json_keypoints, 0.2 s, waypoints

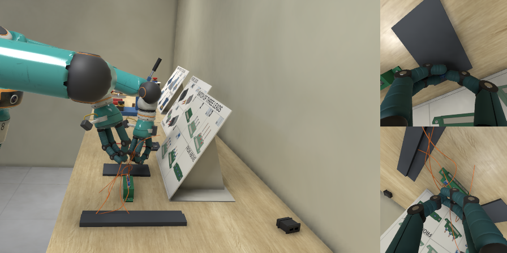R 453 -28 114, 38 -11 -92, -64 69 -34, 0, tips 0 -2 146, 12 2 147, -12 3 147. L 519 165 32, -8 -2 -100, 56 83 -6, 2, tips 0 12 130, 12 -3 129, -12 -12 131. Base. Camera 421 -1020 435, 21 95 -22, 98 -19 9
{"right": {"points": [408.0, -15.4, 224.3, 459.8, -34.9, 117.3, 447.0, -21.2, 110.5], "thumb": [0.0, -2.1, 145.8], "index": [11.5, 2.2, 147.1], "middle": [-11.5, 3.0, 147.2]}, "left": {"points": [527.9, 166.9, 151.6, 525.0, 174.4, 31.3, 512.6, 155.8, 32.6], "thumb": [0.0, 12.0, 129.7], "index": [11.5, -3.4, 128.6], "middle": [-11.5, -11.7, 131.4]}, "base": [0.0, 0.0, 0.000]}

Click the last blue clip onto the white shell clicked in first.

{"right": {"points": [408.1, -19.3, 226.1, 460.0, -39.1, 119.2, 446.9, -24.9, 112.2], "thumb": [0.0, 4.0, 143.1], "index": [11.5, -2.9, 144.9], "middle": [-11.5, -2.4, 144.9]}, "left": {"points": [527.9, 166.9, 151.7, 524.4, 173.3, 31.5, 513.2, 156.8, 32.6], "thumb": [0.0, 8.0, 126.8], "middle": [-11.5, -3.7, 127.3]}, "base": [0.1, -0.1, 0.000]}
